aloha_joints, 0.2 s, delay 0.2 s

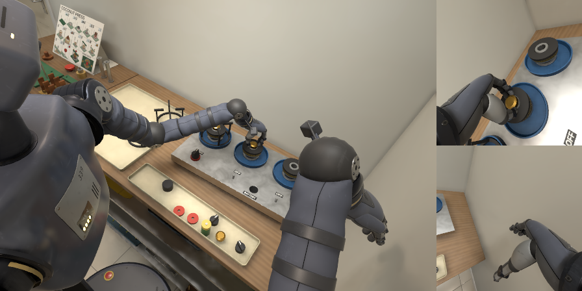R joints 85 18 -57 90 49 -103 55, 608 -59 432, 0 0 -100, 100 0 0, 96, tips 15 -12 123, 21 106 124, 4 106 125, -13 107 122, -28 104 102. L joints 21 31 5 88 20 -76 15, 583 461 132, 0 0 -100, -93 -36 0, 27, tips 15 -26 124, 24 -67 125, 6 -68 125, -10 -42 56, -22 -42 51. Torso joints 822. Base. Camera 323 -285 871, 10 70 -71, 99 -6 9
[0.362, 0.548, 0.091, 1.544, 0.346, -1.328, 0.259, 0.28, 0.015, -0.026, 0.124, 0.024, -0.067, 0.125, 0.006, -0.068, 0.125, -0.010, -0.042, 0.056, -0.022, -0.042, 0.051, 1.487, 0.322, -0.991, 1.570, 0.864, -1.806, 0.955, 1.00, 0.015, -0.012, 0.123, 0.021, 0.106, 0.124, 0.004, 0.106, 0.125, -0.013, 0.107, 0.122, -0.028, 0.104, 0.102, 0.822, 0.000, 0.000, 0.000]

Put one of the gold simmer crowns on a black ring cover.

[0.361, 0.548, 0.091, 1.542, 0.345, -1.326, 0.259, 0.37, 0.016, -0.021, 0.124, 0.024, -0.072, 0.126, 0.006, -0.073, 0.125, -0.010, -0.042, 0.057, -0.021, -0.041, 0.051, 1.487, 0.322, -0.991, 1.570, 0.864, -1.806, 0.955, 1.00, 0.015, -0.012, 0.123, 0.021, 0.106, 0.124, 0.004, 0.106, 0.125, -0.013, 0.107, 0.122, -0.028, 0.104, 0.102, 0.822, 0.000, 0.000, 0.000]
